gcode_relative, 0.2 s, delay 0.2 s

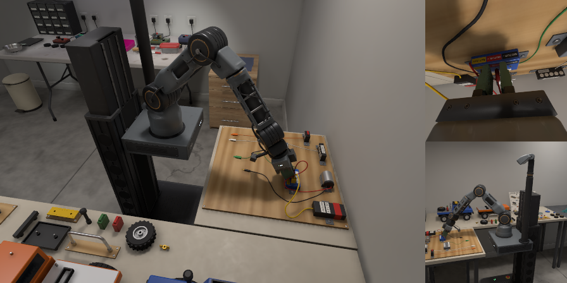R 575 -158 42, 47 1 -88, -1 100 1, 17. Base. Camera 429 -839 707, -15 76 -63, 98 19 -1

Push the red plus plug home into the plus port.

G91 G1 X0.2 Y1.3 Z4.5 A-0.1 B3.0 C0.0 S16.8
